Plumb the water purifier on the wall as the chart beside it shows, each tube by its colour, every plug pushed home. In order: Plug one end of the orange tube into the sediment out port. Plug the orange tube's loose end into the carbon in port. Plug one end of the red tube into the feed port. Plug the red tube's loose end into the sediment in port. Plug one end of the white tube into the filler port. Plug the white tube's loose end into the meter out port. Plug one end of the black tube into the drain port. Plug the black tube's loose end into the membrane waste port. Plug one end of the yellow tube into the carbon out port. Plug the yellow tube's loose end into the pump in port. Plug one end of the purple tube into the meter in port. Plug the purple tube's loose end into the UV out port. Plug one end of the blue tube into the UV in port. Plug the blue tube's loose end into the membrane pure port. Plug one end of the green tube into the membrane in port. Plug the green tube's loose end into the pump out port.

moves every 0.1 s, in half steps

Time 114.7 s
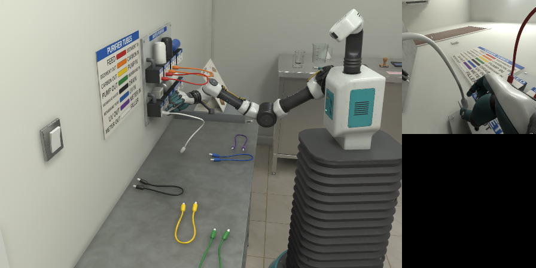C524 R466662675420547464490429430016t515525624i515570625m506543570r490541560l478540554e581677701

R572484493m500500502r500500504l500500503
R566488486m500500502r500500502l500500502
R551490484r500500502
R530494489
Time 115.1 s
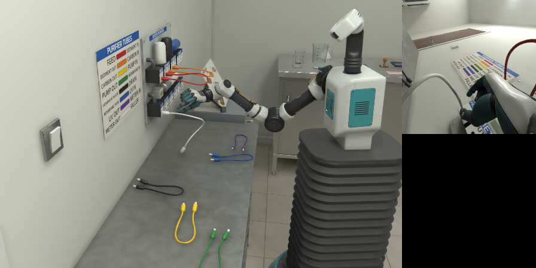C524 R479659673419547464490429430016t515525624i515569625m506543573r490541564l478540558e591684706

R512496495m500501501r500500501l501500501
Rr500499501
hold
R503498495r500499501
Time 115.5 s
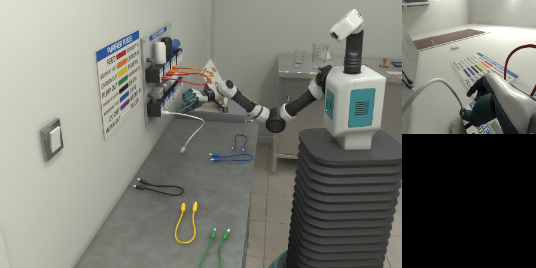C524 R480660673420547464490429430016t515525624i515569625m507543574r490540566l479540559e592685706

R514510479502494500500
R525526457502486499500
R540544434503478497500
R550554418501472496500
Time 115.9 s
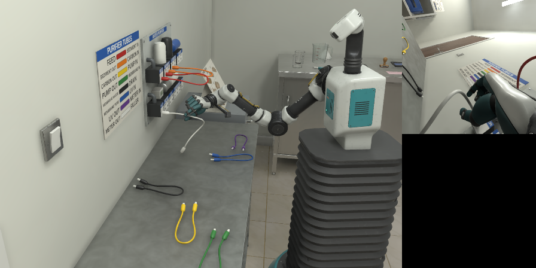C524 R486667663425549456497430428016t515525624i515569625m507544574r490540566l479540559e594688703

R562556409500468498500
R568552410500468500500
R568544418500470502500
R561534431498472501500
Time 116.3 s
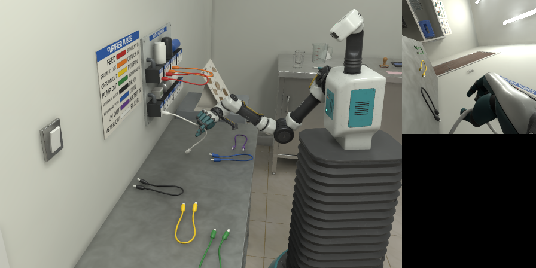C524 R499677645435548441513430429017t513524624i515569625m507544574r490540566l479540559e600694696

R553524445498476501500
R544518456498482501500
R527508474
Rt504501500
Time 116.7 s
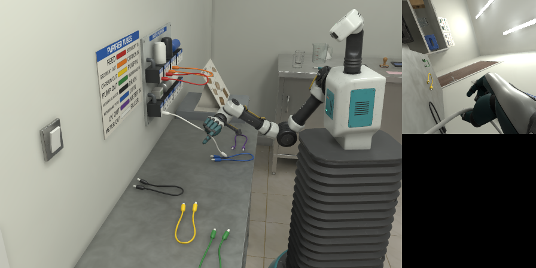C524 R507681638442547433521430432017t514524624i515569625m507544574r490540566l479540559e603697692

Rt504502500
hold
Rt501501500
R502496499500500500500
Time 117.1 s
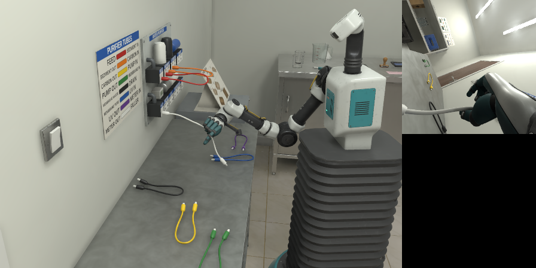C524 R507681638442547434521430432016t516525624i515569625m507544574r490540566l479540559e603697691

Rt499500500l500499501
hold
hold
hold
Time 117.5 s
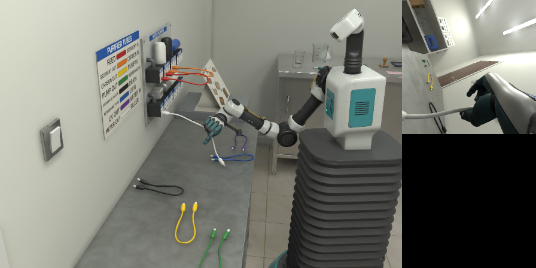C524 R507681638442547433521430432016t516525624i515569625m507544574r490540566l479539560e603697692

hold
hold
hold
Rt499500500l501501499
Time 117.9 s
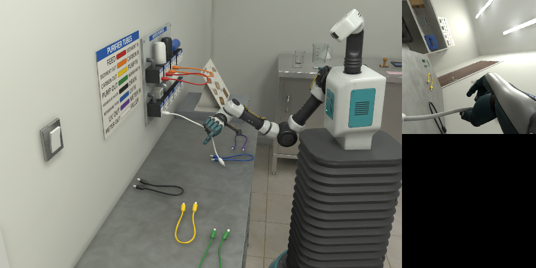C524 R507681638442547434521430432016t515525624i515569625m507544574r490540566l479539560e603697692

hold
R506502508501500494500
R515508522504502483500
R527514542510506469500
R537518557513508458500t500501500
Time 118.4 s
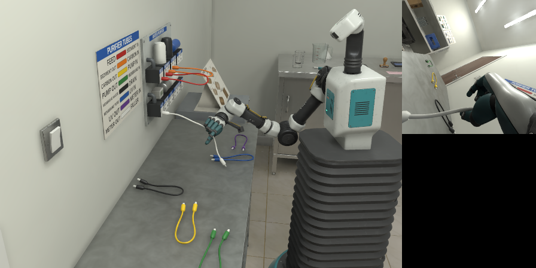C524 R510683643447556436511430429017t515524624i515569625m507544574r490540566l479540559e605697696

R543520567515510450500l501499500
R548520572516516444500
R553516569516520444500
R556510566516524444500
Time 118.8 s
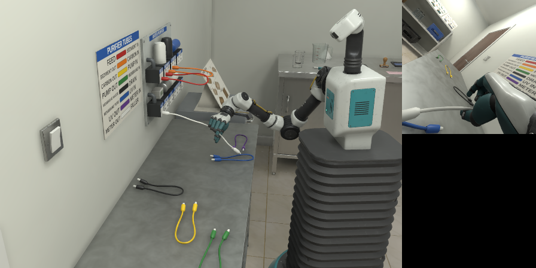C524 R519689659466579449479441422016t514525624i515569625m507544574r490540566l479539559e611695710

R555504561516526446500l500500501
R552502556515530448500t501500500
R546498547511530455500
R540496537509528463500
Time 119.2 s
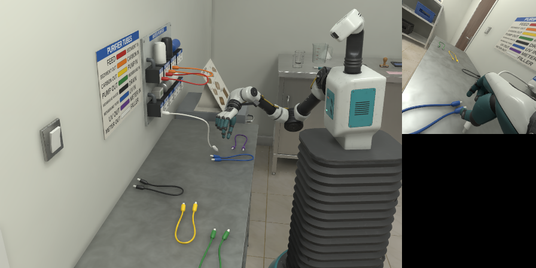C524 R530690671488592463446463425016t515525624i515569625m507544574r490540566l479539560e618690723

R534494529509524471500
R526492521508520477500
R517494513506514485500
hold
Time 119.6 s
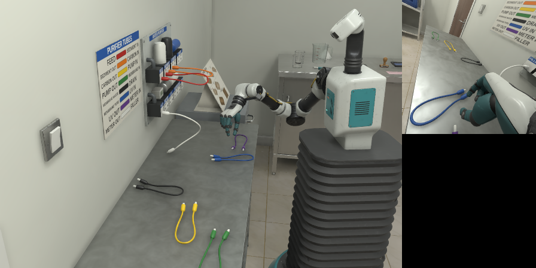C524 R536690677499595469430477433016t515525624i515569625m507544574r490540566l479539560e621686729

hold
hold
hold
hold
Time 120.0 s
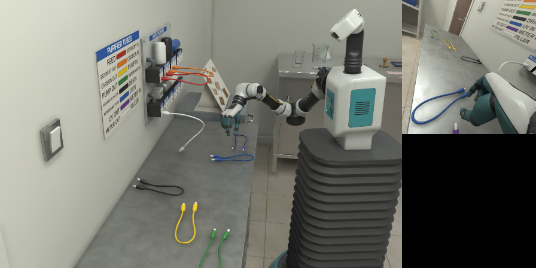C524 R536690677499595469429478433016t515525624i515569625m507544574r490540566l479539560e621686729

R501498496
hold
hold
hold
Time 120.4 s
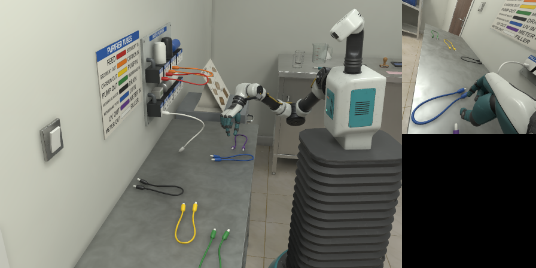C524 R536690677499595469429478433016t515525624i515569625m507544574r490540566l479539560e621686729

B499499503
B495498515
B489495532
B483493547
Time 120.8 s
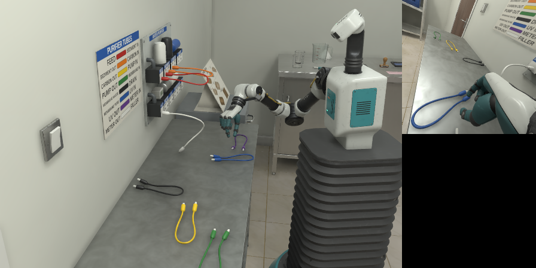C524 R536690673501595469433478430016t515525624i515569625m507544574r490540566l479539560e618686729

R504496499500500500500l500500499 B479490558
B476489567
B475488571
B476488570
